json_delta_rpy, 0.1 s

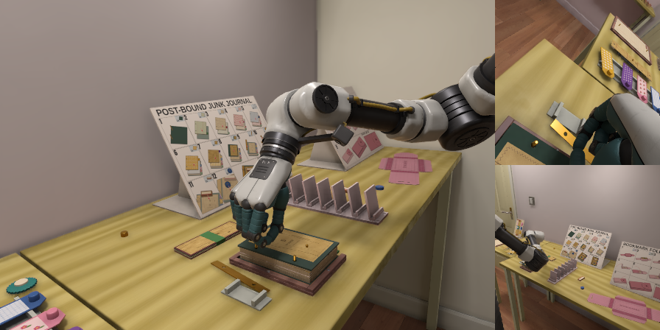R 412 -323 833, 0 0 -100, 70 72 0, 0, tips 17 40 106, 19 52 108, 7 43 73, -10 40 65, -21 39 59. Base. Camera 481 165 1092, -9 -96 -25, -99 10 -5

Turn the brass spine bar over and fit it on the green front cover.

{"arm": {"position": {"x": 7.9, "y": -4.1, "z": 1.6}, "rotation": {"roll": 0.1, "pitch": 0.0, "yaw": -0.5}, "index": {"index_x": -0.9, "index_y": 3.5, "index_z": 0.5}, "ring": {"ring_x": 0.0, "ring_y": 0.0, "ring_z": -1.0}}}
